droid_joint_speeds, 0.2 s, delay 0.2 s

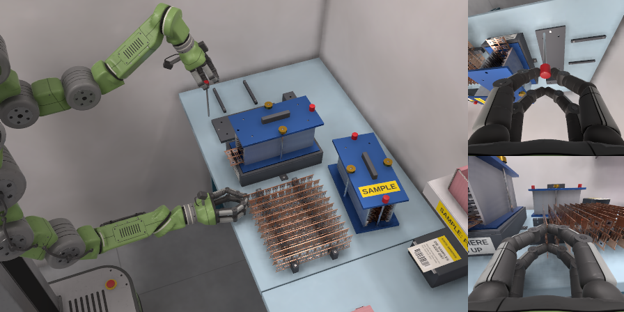R joints -18 -11 30 48 36 36 40, 640 -115 46, 100 -6 -1, -6 -100 0, 0, tips 19 -3 145, 18 7 145, -18 7 145, -18 -3 144. L joints 4 8 67 49 142 124 35, 654 211 251, 41 -7 -91, 17 99 0, 12, tips 19 13 146, 18 -15 145, -18 -6 146, -18 4 146. Torso joints 786. Base. Camera 354 -950 1278, 20 62 -76, 94 -33 -3

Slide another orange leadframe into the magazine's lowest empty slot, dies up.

[0.00, -0.58, 0.64, 0.34, 0.63, -0.33, -0.51, 1.00, 0.000, 0.000, 0.000, 0.000, 0.000, 0.000, 0.000, 0.002, 0.010, 0.000, 0.000, 0.000, 0.00, -0.01, 0.00, 0.00, 0.00, 0.00, 0.00, 1.00, 0.000, 0.000, 0.000, 0.000, 0.000, 0.000, 0.000, 0.000, 0.000, 0.000, 0.000, 0.000, 0.000, 0.000, 0.000, 0.00]
